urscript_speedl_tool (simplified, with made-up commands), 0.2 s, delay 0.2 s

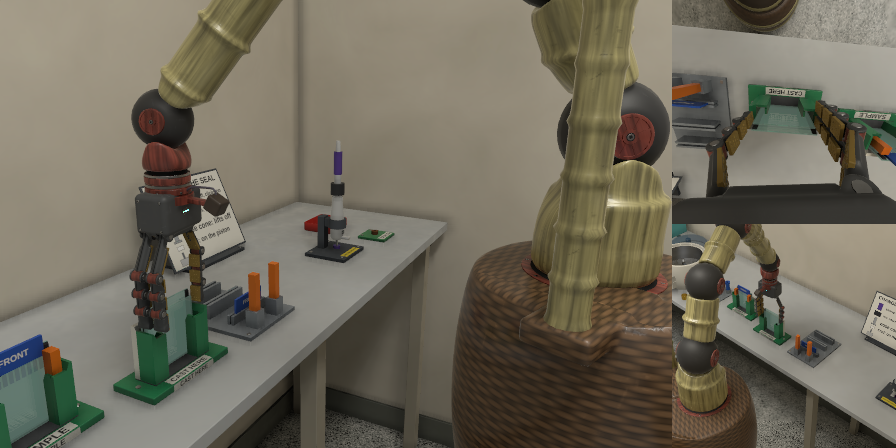R -235 354 776, 0 100 0, -33 0 -95, 98. Camera 1266, 0 28 96, 100 -1 0

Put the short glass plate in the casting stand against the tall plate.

speedl(in_tool([0.001, 0.000, 0.003, 0.00, 0.00, 0.00]), a=5)
rq_move(45)
